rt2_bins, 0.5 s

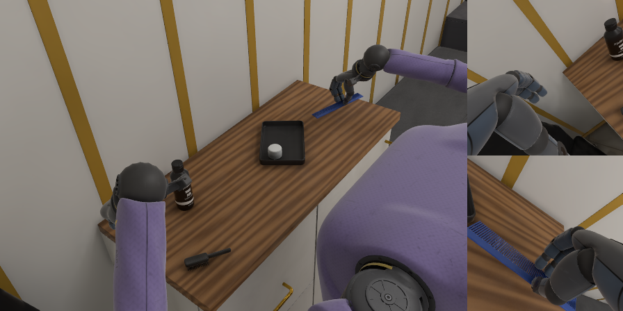R 552 -476 64, 2 -1 -100, 95 -30 2, 11, tips 17 27 105, 26 54 106, 7 54 106. L 503 359 225, 0 0 -100, -100 0 0, 83, tips 17 11 104, 26 -92 107, 7 -92 107. Camera -34 627 822, 55 -56 -62, -75 -65 -8

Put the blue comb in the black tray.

0 142 185 130 126 128 198 255 129 132 126 128 125 127 128 126 128 128 128 128 128 128 128 0 128 128 128 128 128 128 128 128 128
